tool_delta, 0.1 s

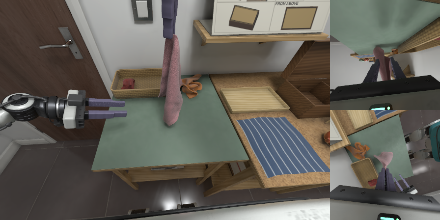R 11 118 364, -1 100 0, -42 -1 -91, 3. L -160 355 303, 87 39 31, -34 0 94, 40. Base. Head -5 50. Camera 1274, 0 77 64, 100 0 0

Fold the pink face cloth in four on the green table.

R500500500500500500503 B500500500
